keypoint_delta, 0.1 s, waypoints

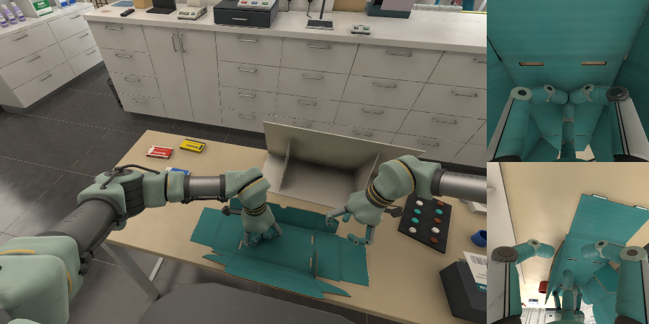R 281 619 341, -28 96 0, -51 -15 -85, 45, tips 0 -30 132, 27 15 133, -26 15 133. L 54 672 339, 16 99 -5, -24 9 97, 6, tips 0 11 128, 8 -5 128, -11 -6 131. Base. Camera 671, 0 71 70, 100 0 0

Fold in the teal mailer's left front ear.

R499509504497499495500499505t500500500i500500500m500500500 L497508499502501502505498490t500504505i505498504m499500501 B500500500
